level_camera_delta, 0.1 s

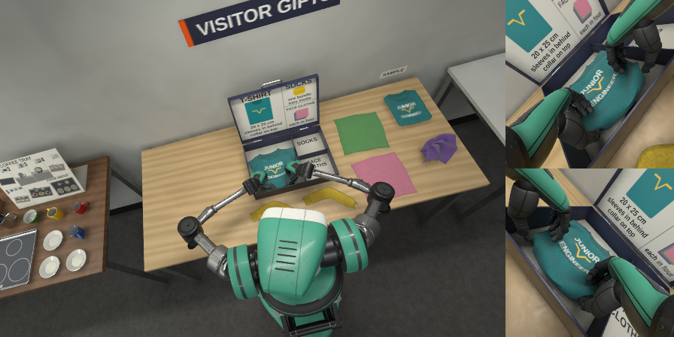R -15 1417 691, -5 100 -4, -53 1 85, 35, tips 15 22 124, 21 72 125, 4 72 125, -12 73 121, -28 74 109. L -163 1415 656, 7 100 -1, -16 1 -99, 35, tips 15 -22 124, 21 -71 126, 4 -72 125, -12 -72 122, -28 -74 109. Base. Camera 2270, -14 87 47, 99 16 0

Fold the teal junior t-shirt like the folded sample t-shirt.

R500482497500500500516t500492500i500508500m500508500r500507500l500508500 L500483497500500500516t500508500i500492500m500492500r500492500l500493500 B500500500
